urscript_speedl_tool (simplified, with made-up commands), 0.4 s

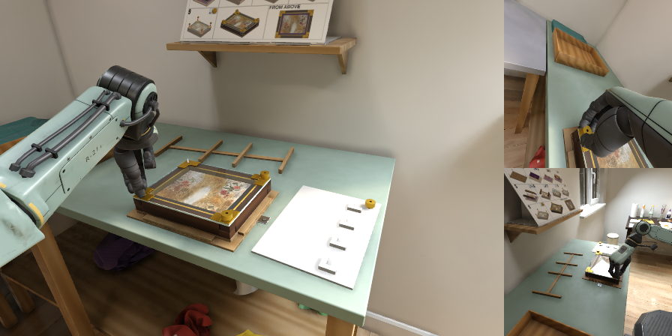R -262 340 576, 0 100 0, -39 0 92, 9, tips 16 43 147, 32 68 149, 7 73 149, -13 51 68. Base. Camera 411, -2 46 89, 100 3 0

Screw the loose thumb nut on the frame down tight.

speedl(in_tool([0.004, -0.005, 0.001, -0.01, -0.01, 0.96]), a=5)
rq_move(255)
set_thumb([0.003, 0.005, -0.002])
set_index([-0.001, -0.003, -0.001])
set_middle([0.000, -0.003, -0.001])
set_ring([0.000, 0.000, 0.000])
set_base([0.000, 0.000, 0.000])
